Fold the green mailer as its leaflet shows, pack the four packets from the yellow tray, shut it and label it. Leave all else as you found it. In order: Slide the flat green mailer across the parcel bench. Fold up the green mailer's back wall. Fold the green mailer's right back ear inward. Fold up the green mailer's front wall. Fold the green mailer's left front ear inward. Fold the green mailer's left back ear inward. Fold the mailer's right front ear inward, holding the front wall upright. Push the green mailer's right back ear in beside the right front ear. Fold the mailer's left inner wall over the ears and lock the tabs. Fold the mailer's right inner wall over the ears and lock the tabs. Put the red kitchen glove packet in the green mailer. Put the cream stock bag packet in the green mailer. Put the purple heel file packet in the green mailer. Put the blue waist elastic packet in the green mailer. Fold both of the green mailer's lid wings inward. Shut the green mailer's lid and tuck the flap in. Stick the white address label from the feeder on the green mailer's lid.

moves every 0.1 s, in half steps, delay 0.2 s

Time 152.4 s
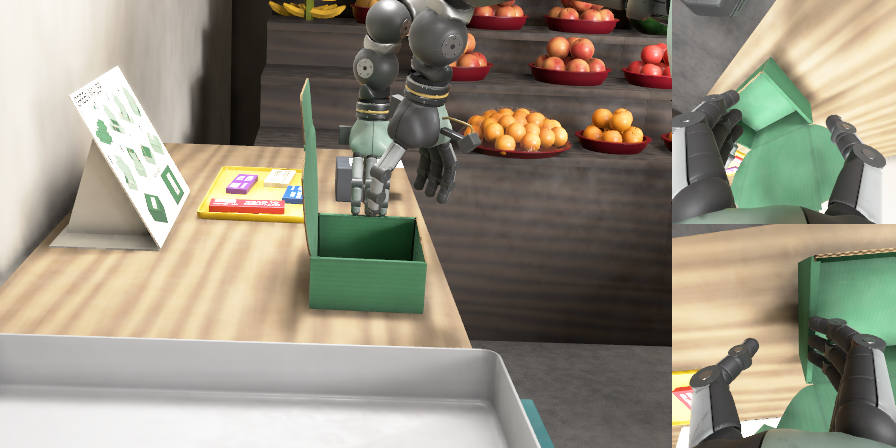C515 R517609683500600496499496400058t500461644i523536645m500536645r477536645e568506730 L526584603488597522429506430100t500560645i523442647m500443647r477442647e583496536

R504512505t500497501i500508503m500508503r500508503 L501498472497500500500t500496500i500504500m500502500r500503500
R504476505t500493500i500513502m500512502r500513502 L502494418490500500500t500493500i500507500m500506500r500506500e528488468
R510444513509494498500t500492500i500515501m500514501r500515501 L504492378487498500500t500490500i500510500m500509500r500509500e541484455
R517418532506482501500i500506499m500507499r500507499 L511488365486498501500t500490500i500511500m500511500r500511500e546488452
R525434567504466502500i500500499m500500499r500500499 L517488365486500501500i500511500m500511500r500511500e544494456
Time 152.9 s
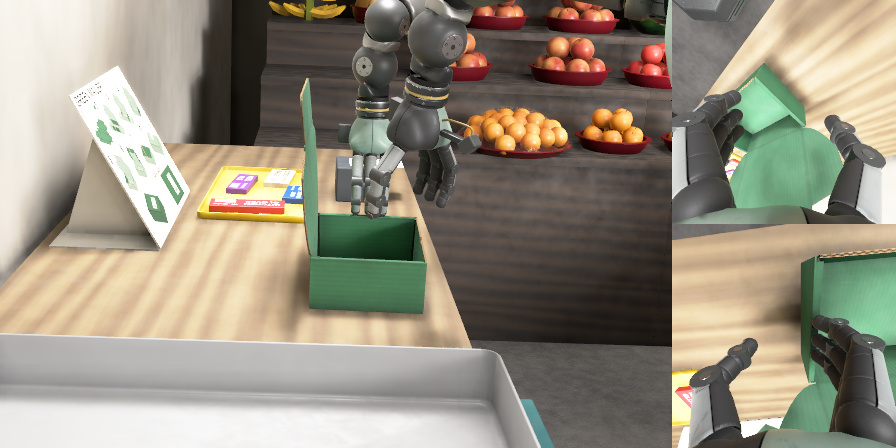C515 R517606684501600498499498400070t500457645i523545648m500545648r477545648e569503731 L525584592488598517429503430092t500556645i523447647m500446647r477446647e589495530

R525474600501452502500i500497499m500497499r500496499 L513488371484500502500t500494500i500511500m500511500r500512500e542494462
R521506621500444500500 L507490370484498502500t500494500i500511500m500511500r500512500e538496468
R519516625502440499500 L505492369484498500500t500493500i500505500m500505500r500505500e535498473
R514512593502452499500i500499500 L504496398487500500500t500492500i500505500m500505500r500505500
R510504545500476500500 L503498449t500491500m500504500
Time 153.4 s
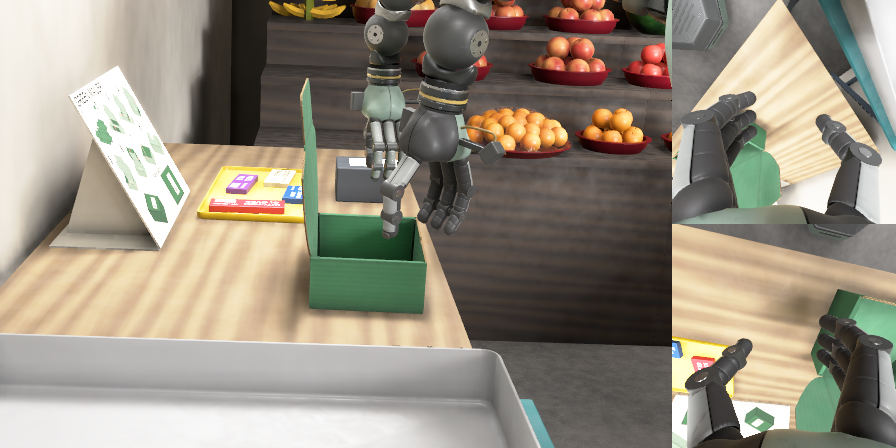C515 R523597707501600500538499407077t500453645i523547647m500547647r477547647e579495748 L527582555486599504430493429066t500546645i523464647m500463647r477463647e602493518

Lt500499500i500502500m500502500r500502500
R502498499 L501498502t500490498i500507499m500507499r500507499
Lt500498500i500501500m500501500r500501500
Lt500497500i500501500m500501500r500501500
Lt500499500i500497500m500498500r500498500
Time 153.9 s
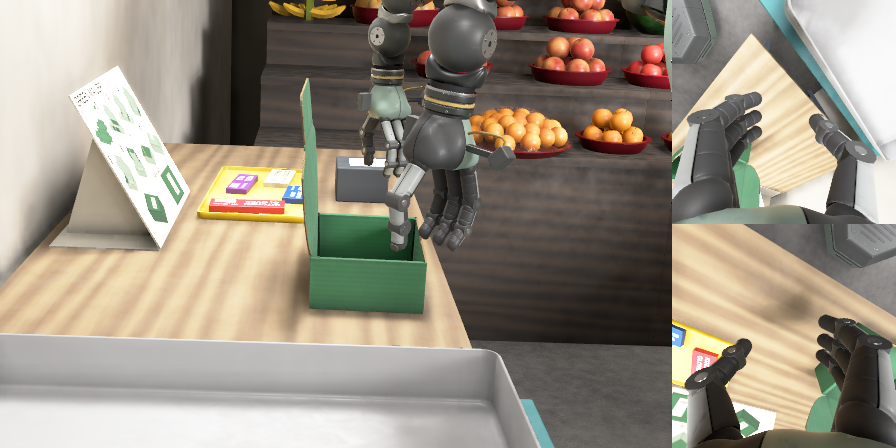C515 R524598716501600500552500415077t500452645i523547647m500547647r477547647e582495752 L527582545486599500430490430050t500536645i523469646m500468647r477468646e603494517

L502498503i500498500
hold
hold
hold
B502498501
B509492505
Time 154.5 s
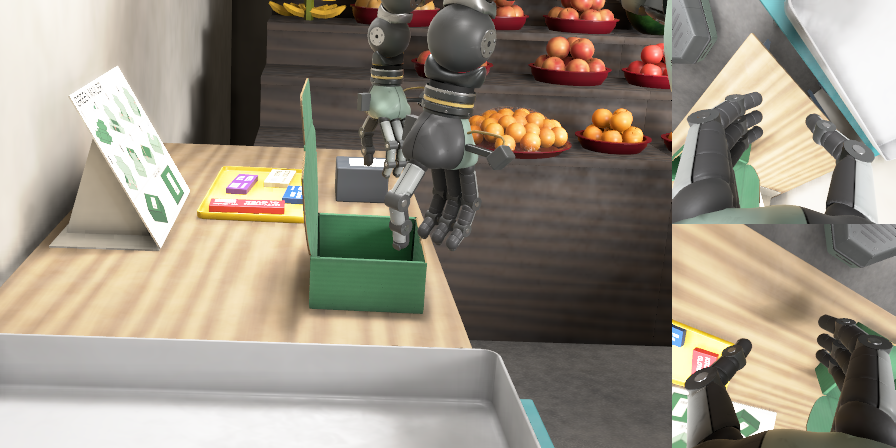C515 R524598716501600500552500415077t500452645i523547647m500547647r477547647e582495752 L527582545486599500430490430050t500535645i523467646m500467647r477467646e603494517

B520484510
B530476516
B538469520
B544464523
B548461524
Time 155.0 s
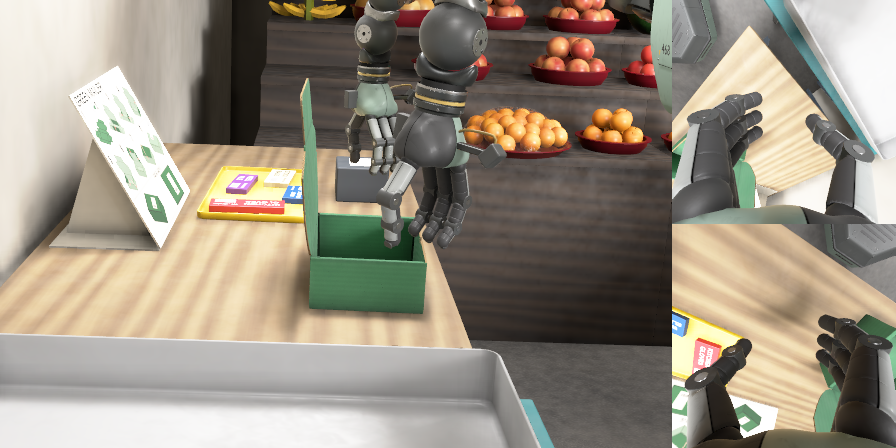C515 R512598718500600500555500417077t500452645i523547647m500547647r477547647e564495757 L521582547486599500432490427050t500535645i523467646m500467647r477467646e596494524

B549461525
B548462525
B545465524
B539469521
B531475517
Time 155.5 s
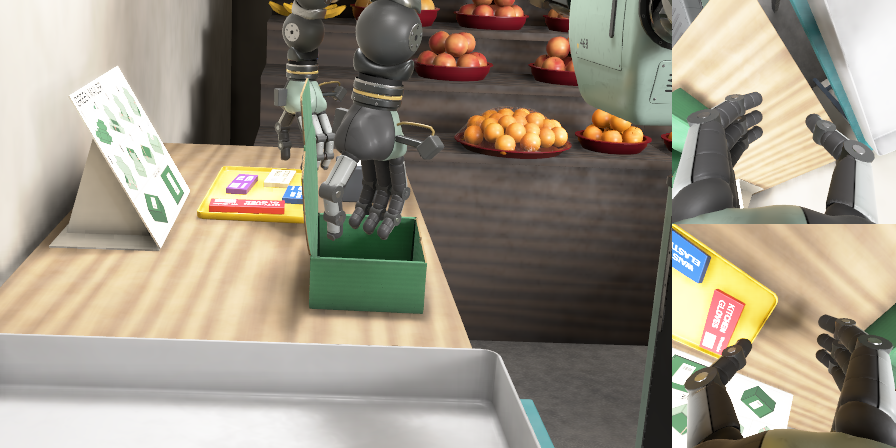C515 R479598723501600500563500422077t500452645i523547647m500547647r477547647e528495766 L504582554486599498439490421050t500535645i523467646m500467647r477467646e582494537

B522482511
B511490506
hold
hold
hold
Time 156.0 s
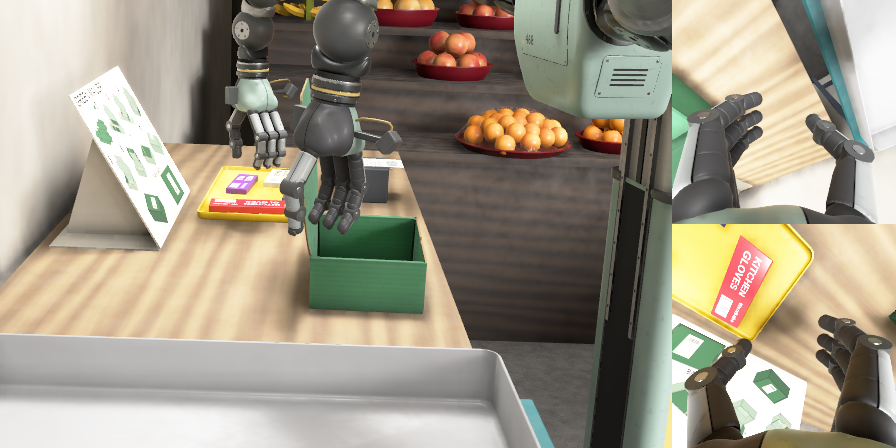C515 R462599724501600500566499425077t500452645i523547647m500547647r477547647e513495770 L495582557487599497443490419050t500535645i523467646m500467647r477467646e576494541

hold
hold
hold
hold
hold
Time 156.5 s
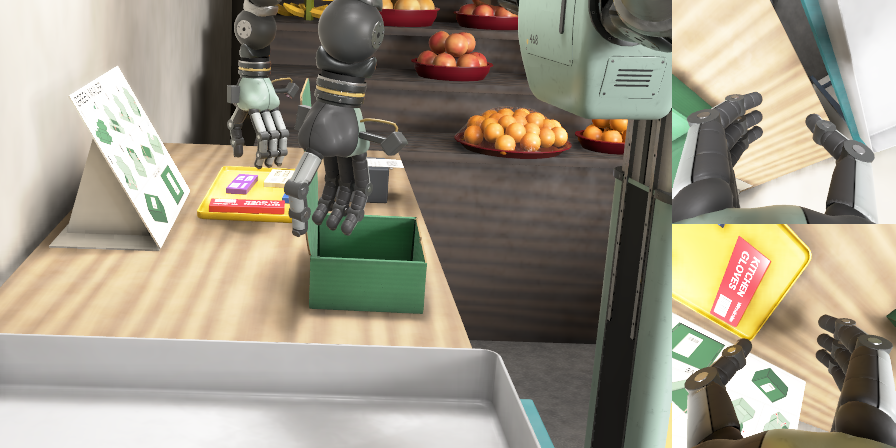C515 R463599724501600500566500425077t500452645i523547647m500547647r477547647e513495769 L495582556487599498443490419050t500535645i523467646m500467647r477467646e575494541

hold
hold
R498502527497522505500
R493506553495544509500
R493508569490552510500
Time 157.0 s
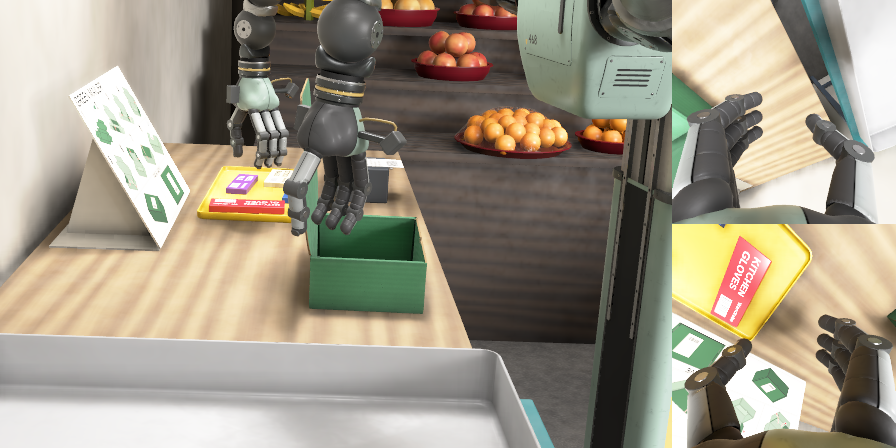C515 R463598724500600500565500424077t500452645i523547647m500547647r477547647e514496771 L496582556486599498443490419050t500535645i523467646m500467647r477467646e575494541

R495508568490552510500
R493510566491554507500
R493514559491550505500
R493538546501540492500
R493556533512528480500
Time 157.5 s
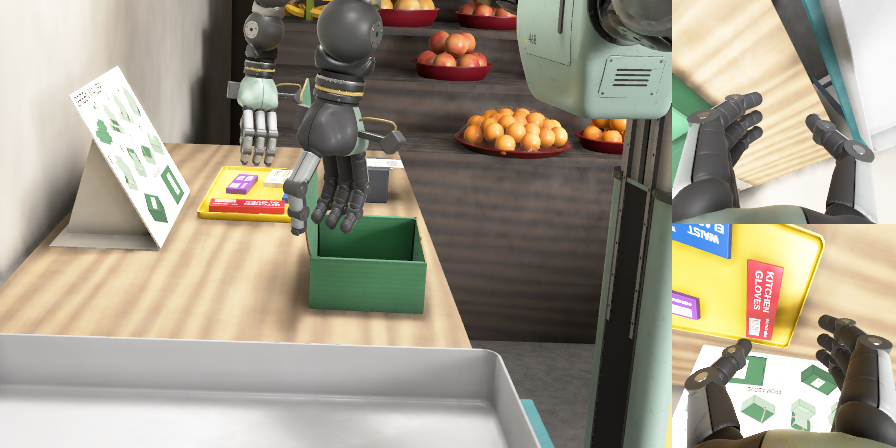C515 R460602743490599494517496402077t500452645i523547647m500547647r477547647e523502787 L496581556486599498443490419050t500535645i523467646m500467647r477467646e575494541

R495542514510516484500
hold
R504498502500500500500
hold
hold
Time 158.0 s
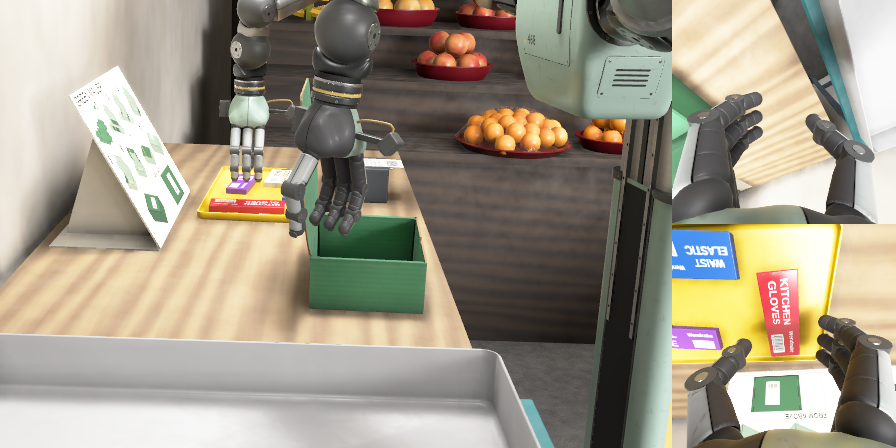C515 R459610747500600500503500400077t500452645i523547647m500547647r477547647e518506781 L495582556487599498443490419050t500535645i523467646m500467647r477467646e575494541

R501534502t500501500i500499500m500498500r500499500
R501568504500498500500t500502500r500498500
R504570505t500501500m500499500r500499500
R501550502t500503500i500498500m500499500r500498500
R503542500t500500501i500499500r500499500
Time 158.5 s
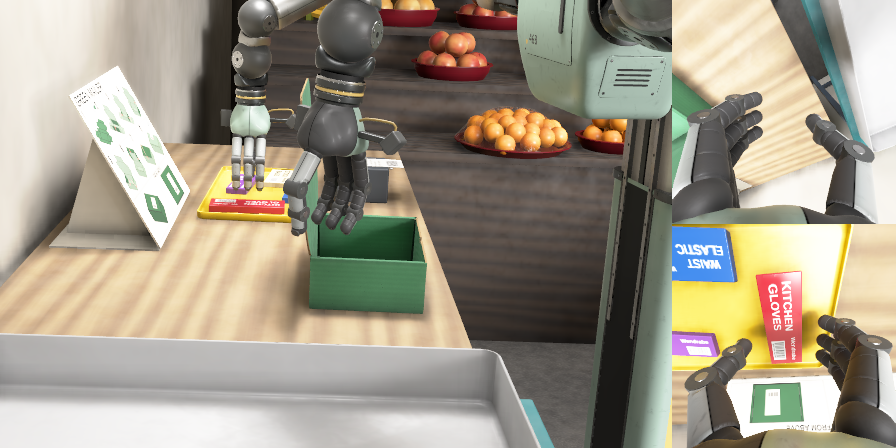C515 R460619748500600500504500400075t500453645i523546647m500546647r477546647e517511779 L496582556486599498443490418050t500535645i523467646m500467647r477467646e575494541

R503538500t500499500r500501500
R503522500t500499500r500501500
hold
Rm500501500
Ri500501500
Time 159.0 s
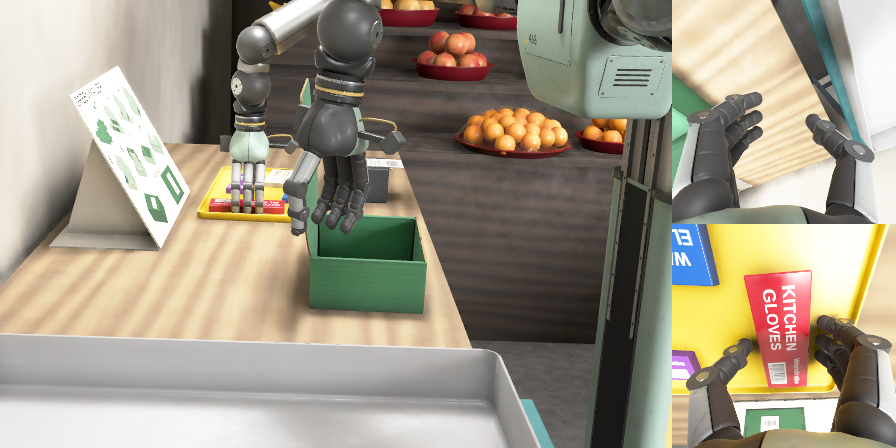C515 R460628748500600499505499400074t500453645i523545646m500545646r477545647e516515778 L496581556486599498443490419050t500535645i523467646m500467647r477467646e575494541

hold
R501500502
R501498502
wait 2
Rt500502500i500498500m500498500r500498500
Rt500505500i500495500m500495500r500495500
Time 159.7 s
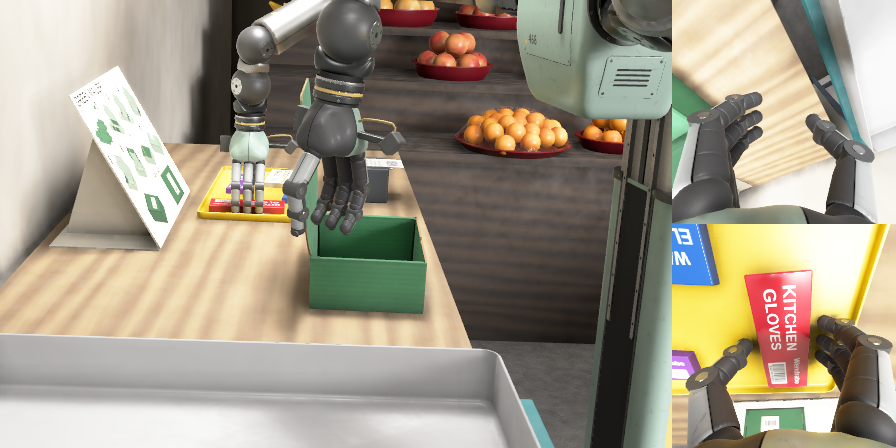C515 R460628748500600500505500400073t500454645i523545646m500545646r477545647e516515778 L496582556486599498443490419050t500535645i523467646m500467647r477467646e575494541

hold
R503498500t500505500i500495500m500495500r500495500
Rt500505500i500495500m500495500r500495500
Rt500505500i500495500m500495500r500495500
Rt500505500i500495500m500495500r500495500
Rt500505500i500495500m500495500r500495500
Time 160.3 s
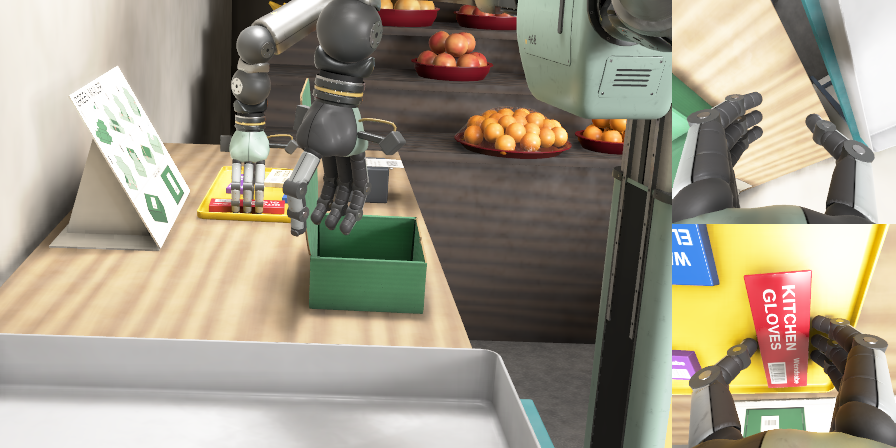C515 R460627748500600500504500400059t500461645i523538646m500537646r477538647e516515778 L496582556486599498443490419050t500535645i523467646m500467647r477467646e575494541

Rt500505500i500495500m500495500r500495500
Rt500499500i500499500m500500501r500499500
Rt500503500i500499500m500499500r500499500
Rt500507499i500498500m500498500r500498500
Rt500511498i500497499m500496499r500496499
Rt500510498i500496499
Ri500495499m500495499r500495499
hold
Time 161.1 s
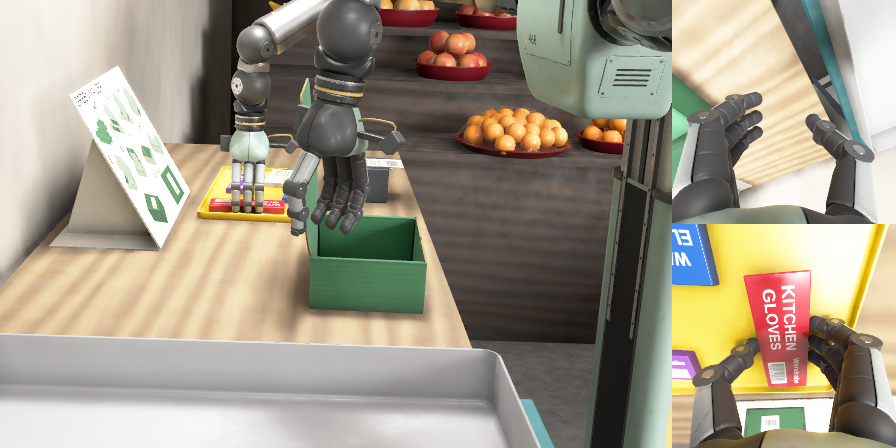C515 R460627748500600500504500400053t500464645i523535646m500535646r477535646e516515778 L496582556486599498443490419050t500535645i523467646m500467647r477467646e575494541

hold
R501452502i500495500e502470503
R503408500
R506388498500498500500
R521394494502494499500
R551420478500482500500
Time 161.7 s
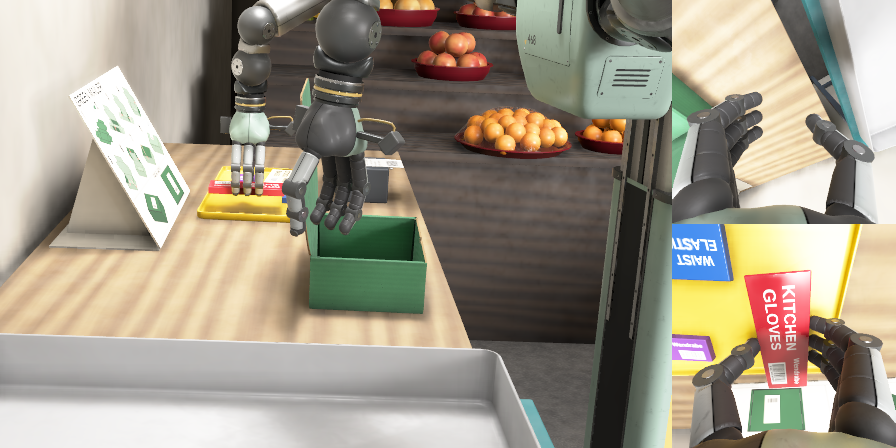C515 R460612748500600500505500400053t500464645i523535647m500535646r477535646e518507781 L496582556486599498443490419050t500535645i523467646m500467647r477467646e576494541

R586452461500468500500
R609476451502460499500e524480524
R612492445502458499500
R614498439499458498500
R612500433499458498500
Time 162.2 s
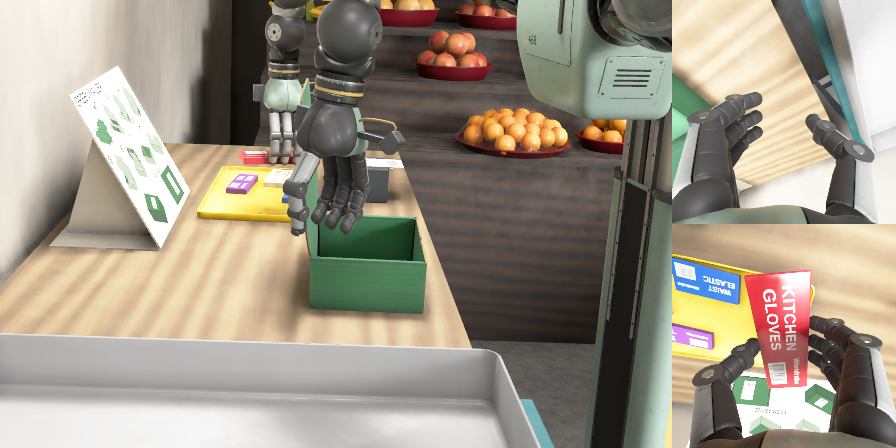C515 R482600737499600500533501406053t500464645i523535647m500535646r477535646e526500789 L496582556486599498443490419050t500535645i523467646m500467647r477467646e575494541

R609500428500460500500
R604500422502462499500e468484459
R598500414500462497500e455482436
R587498407499462498500e449484415
R578500396499462498500
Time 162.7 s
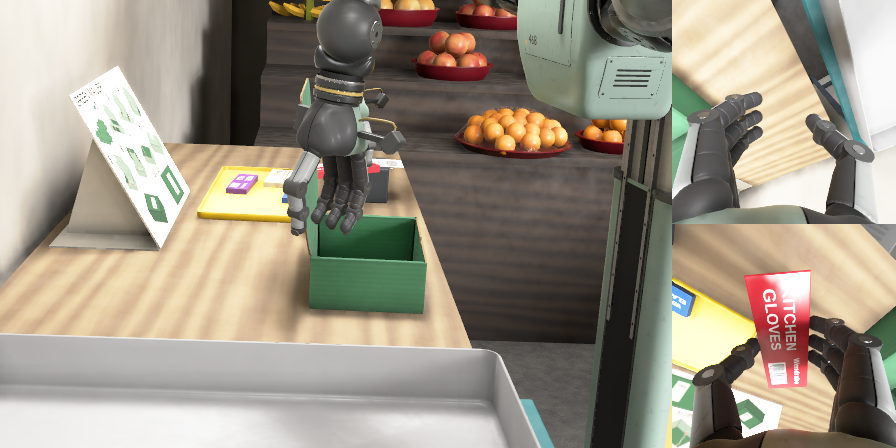C515 R509600717499600501565501424053t500464645i523535647m500535646r477535646e520498782 L496581556486599498443490419050t500535645i523467646m500467647r477467646e575494542

R566498390499464498500
R550498385499464498500
R535498379500464500500e463494361
R517500375500464500500e477494360
R500498373499462498500e490498373
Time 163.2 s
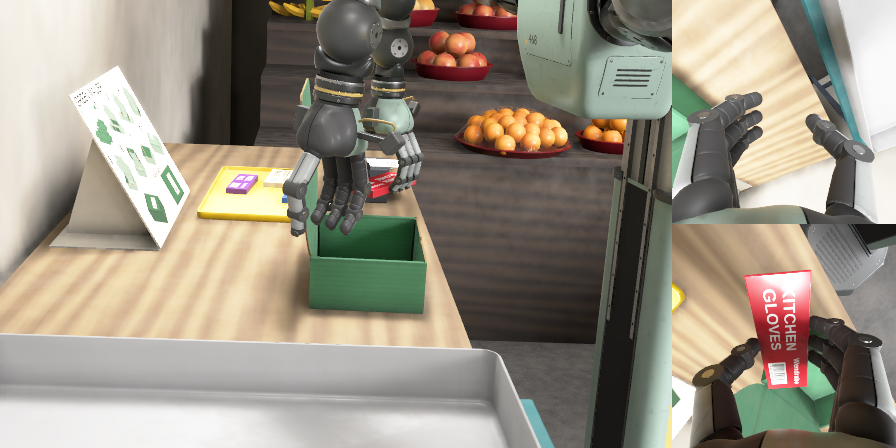C515 R525600683500600501589500454053t500464645i523535647m500535646r477535646e507495748 L496582556486599498443490419050t500535645i523467646m500467647r477467646e575494541

R487498373499460498500e499502384
R478498380498460501500e508502393
R469498379498456501500e514502395
R465498390498460501500e521502403
R477498432498476501500
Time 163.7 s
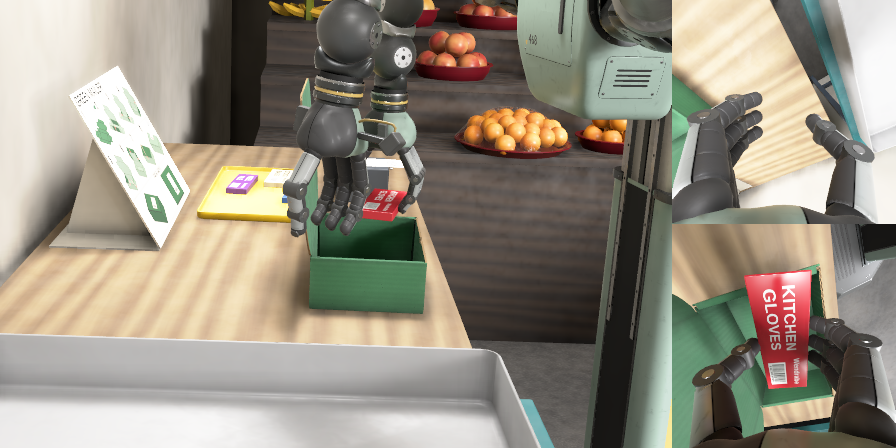C515 R520600652500600501599500487053t500464645i523535647m500535646r477535646e507495716 L496582556486599498443490419050t500535645i523467646m500467647r477467646e575494541

R493498478498490501500
hold
hold
hold
R501498502
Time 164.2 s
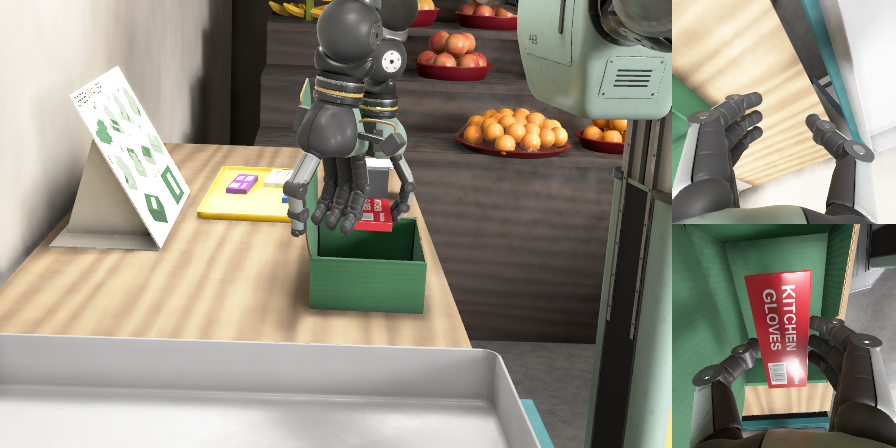C515 R517600643500600500600500498053t500464645i523535647m500535646r477535646e509495708 L496581556486599498443490419050t500535645i523467646m500467647r477467646e575493542

R500524500
R497570500
R498600501
R500604503
R501590502
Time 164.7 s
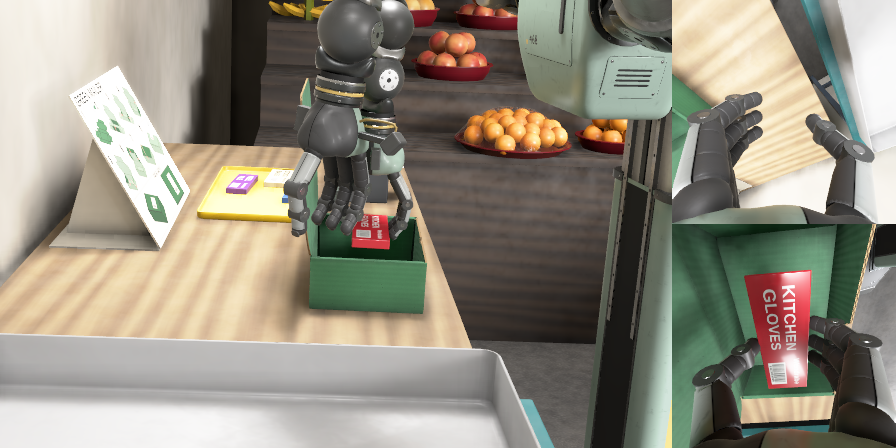C515 R516613642500600500600500498053t500464645i523535647m500535646r477535646e508504705 L496582556486599498443490418050t500535645i523467646m500467647r477467646e575494541

R502564503e502542486
R504538502e501524492
Re500512497
hold
hold
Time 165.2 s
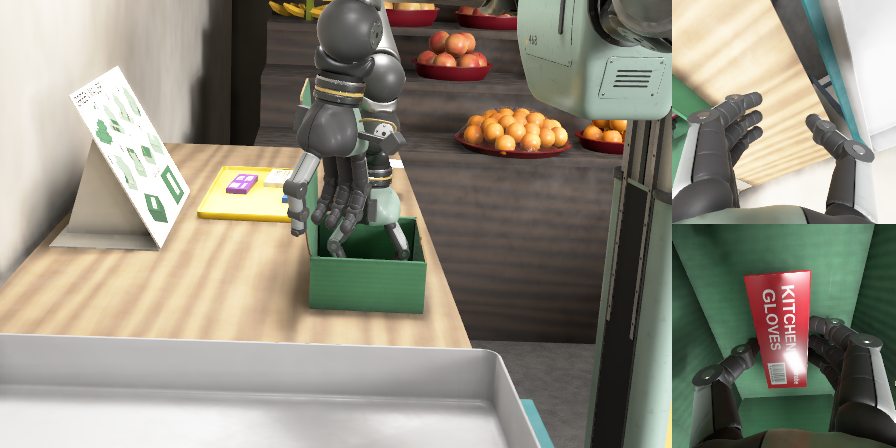C515 R517628643500600500600500498053t500463645i523534646m500534646r477534646e508513703 L496582556486599498443490419050t500535645i523467646m500467647r477467646e575494542

hold
R501508502t500505500i500498500m500498500r500498500
Rt500499500i500499500m500499500r500499500
Ri500501500m500501500r500501500
Rt500499500
Rt500499500i500502500m500502500r500502500
hold
Rt500494501i500507501m500506501r500507501
Rt500489500i500512501m500512501r500512501
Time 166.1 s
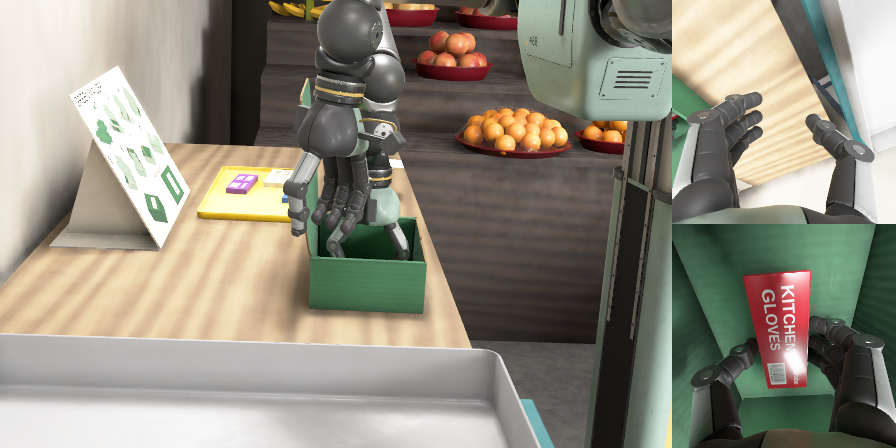C515 R516628643500600500600500499056t500462644i523535645m500535645r477535645e508514703 L496582556486599498443490419050t500535645i523467646m500467647r477467646e575494542

Rt500487500i500515501m500515501r500515501
Ri500515501m500515501r500515501
Rt500497500i500513500m500514500r500513500
Rt500501500i500511500m500511500r500510500
R508482504
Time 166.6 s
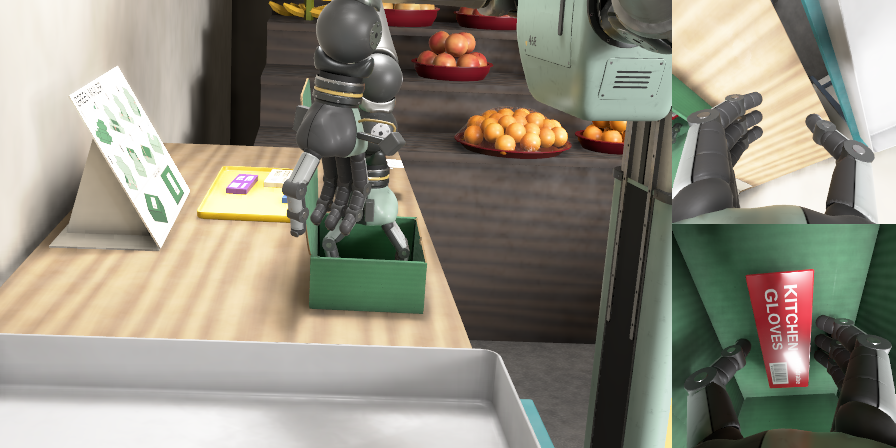C515 R516628642501600500600499498080t500450645i523548646m500548646r477548646e508513703 L496582556486599498443490419050t500535645i523467646m500467647r477467646e575494542

R508436504
R504396502i500497500m500497500r500497500e499430518
R506384505i500493500m500493500r500494500e503420520
R513402530m500493500r500493500e500432538
R524432570498502501500i500496500e493452566
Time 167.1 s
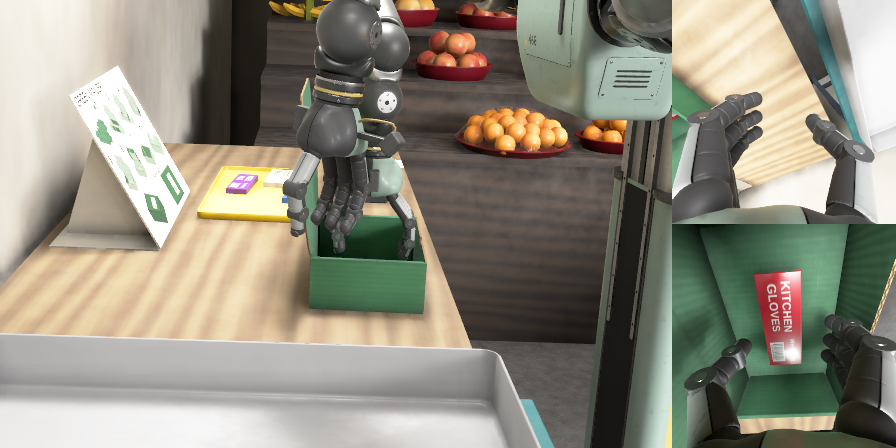C515 R517607643500600500600500498079t500452645i523549646m500549646r477549646e508501707 L496582556486599498443490419050t500535645i523467646m500467647r477467646e575493541

R525462607e489468593
R523484630498502501500
R512496635500502503500
R499500635500500503500
R483500635500500503500e515496636
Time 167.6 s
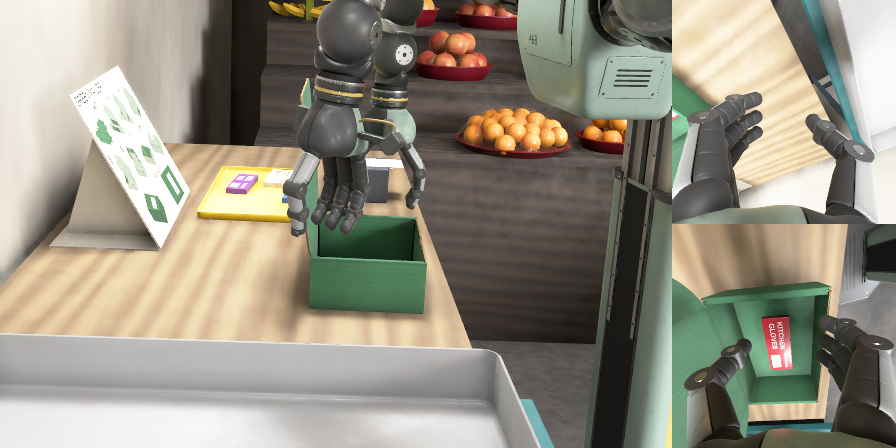C515 R522600670498600498600502497077t500452645i523547646m500547646r477546646e506493733 L496582556486599498443490419050t500535645i523467646m500467647r477467646e575494542

R469502633500502503500e528496643
R457500630500502503500e541506643
R449500626498502501500e554512641
R444500623498502504500
R440500621e571538627
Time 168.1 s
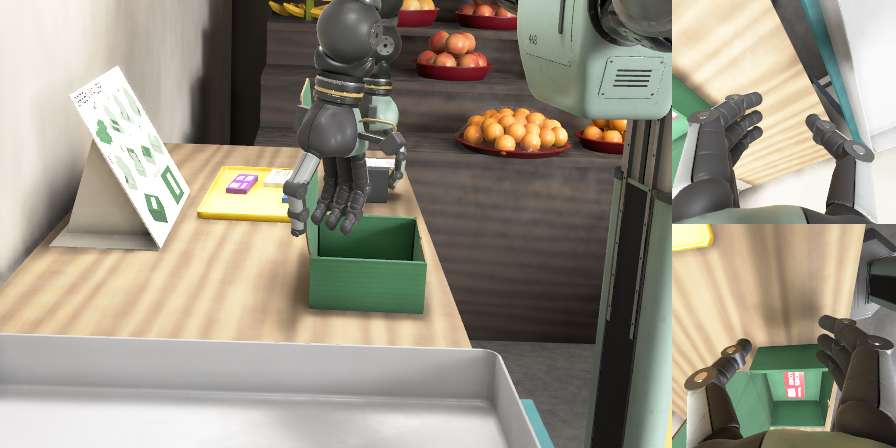C515 R513600705495600497600504496077t500452645i523547646m500547646r477546646e515493772 L496582556486599498443490418050t500535645i523467646m500467647r477467646e575494541

R440500618500500503500
R438500619500502503500
R435500622498502504500
R438500622
R441500622501500504500
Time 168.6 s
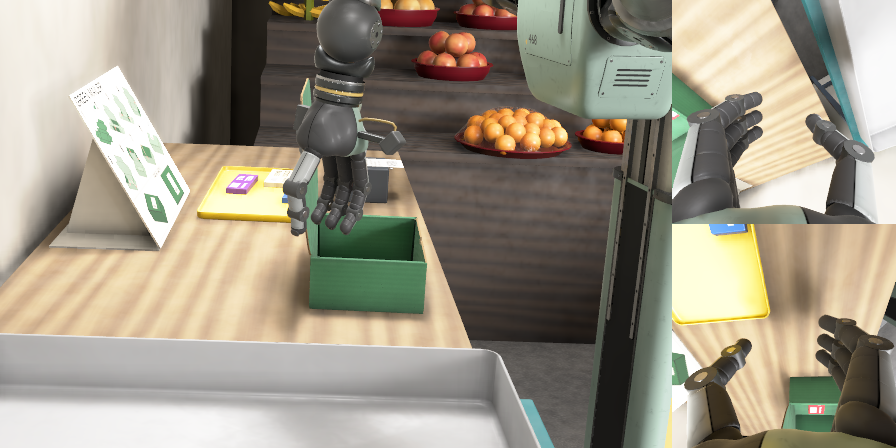C515 R496601737493600495600507494077t500452645i523547646m500547646r477546646e536503800 L496582556486599498443490419050t500535645i523467646m500467647r477467646e575494541

R444500620499502506500e550516535
R449500623
R450498625498502504500
R457498627
R463498631501500504500
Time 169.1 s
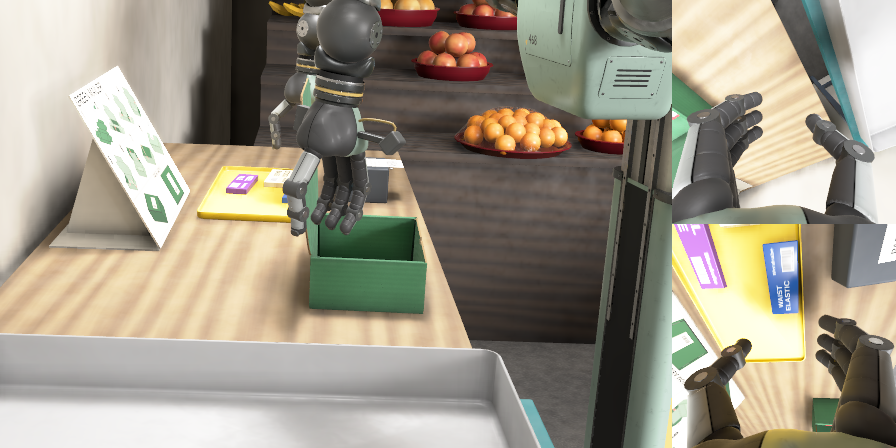C515 R482601771490599493599510493077t500452645i523547646m500547646r477546646e551509810 L496582556486599498443490419050t500535645i523467646m500467647r477467646e575494541

R467500630501500504500
R474500629499502506500
R479516616505502496500
R484544586514502479500
R486548547517500476500e408496447
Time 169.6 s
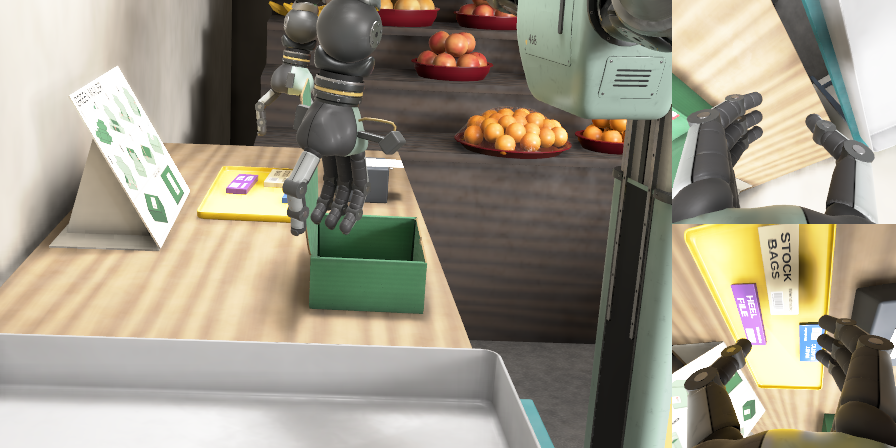C515 R474603806489599493599510492077t500452645i523547646m500547646r477546646e553512811 L496581557486599498443490419050t500535645i523467646m500467647r477467646e575494541

R491528515510500487500e448510469
Re484506490
hold
hold
hold
